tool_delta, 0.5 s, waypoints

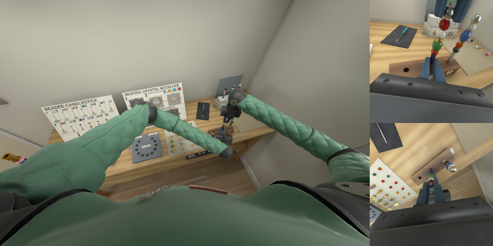R 272 673 473, 0 100 0, 99 0 -14, 13. L 270 774 465, 17 33 93, 98 0 -18, 10. Base. Camera 846, 0 83 56, 100 0 0

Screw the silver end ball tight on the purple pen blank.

R499500501500500624496 L500500500500500500491 B500500500
